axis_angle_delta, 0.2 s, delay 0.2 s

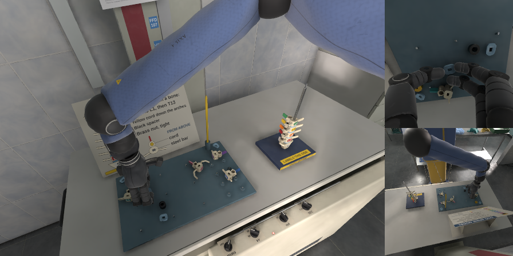R 660 221 30, 0 -1 -100, -95 30 0, 10, tips 0 -20 159, 15 19 161, -15 6 158. Base. Camera 264 183 616, 69 -27 -67, -44 -89 -9

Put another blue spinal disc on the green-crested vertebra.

position: -0.1 0.0 2.0; rotation: -0.44 0.90 0.06 0.1; gripper: 0.0; thumb: 0.0 0.5 -0.2; index: 0.0 -0.7 -0.3; middle: 0.0 -0.1 0.0
base: 0.0 0.0 0.0
